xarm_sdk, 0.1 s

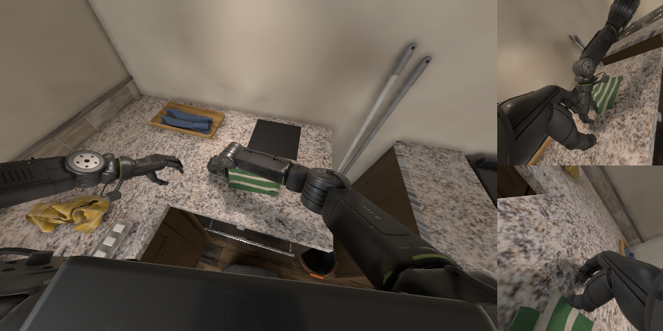R 506 177 933, 16 -9 -98, 22 97 -5, 29, tips 12 18 104, 17 60 105, 3 61 105, -11 61 102, -23 63 92. L 381 280 1087, 13 -29 -95, -67 68 -30, 47, tips 13 -9 104, 18 -69 105, 3 -70 105, -11 -70 102, -23 -72 92. Base. Head 6 54. Camera 126 10 1543, 58 6 -81, 10 -100 0
right.set_servo_cartesian([505.8, 177.5, 933.2, -177.2, 10.3, 167.6])
right.set_gripper_position(311)
right.move_thumb(12.2, 18.4, 104.4)
right.move_index(17.3, 60.3, 105.4)
right.move_middle(3.3, 60.7, 105.3)
right.move_ring(-10.9, 60.7, 102.3)
right.move_little(-23.1, 62.6, 92.1)
left.set_servo_cartesian([381.4, 280.2, 1087.2, -162.6, -6.0, -137.6])
left.set_gripper_position(501)
left.move_thumb(12.7, -9.3, 104.3)
left.move_index(18.0, -69.3, 105.1)
left.move_middle(3.3, -69.6, 105.3)
left.move_ring(-10.7, -69.9, 102.3)
left.move_little(-23.3, -71.6, 91.9)
base.move(0.0, 0.0, 0.0)
head.move(5.7, 54.3)

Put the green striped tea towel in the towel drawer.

right.set_servo_cartesian([506.1, 179.9, 942.3, -178.8, 10.7, 167.3])
right.set_gripper_position(337)
right.move_thumb(12.2, 16.4, 104.4)
right.move_index(17.3, 62.3, 105.4)
right.move_middle(3.3, 62.7, 105.3)
right.move_ring(-10.9, 62.7, 102.3)
right.move_little(-23.1, 64.6, 92.1)
left.set_servo_cartesian([381.5, 280.4, 1087.1, -162.6, -6.0, -137.6])
left.move_thumb(12.7, -9.1, 104.3)
left.move_index(18.0, -68.6, 105.1)
left.move_middle(3.3, -69.2, 105.3)
left.move_ring(-10.6, -69.2, 102.4)
left.move_little(-23.2, -71.1, 91.9)
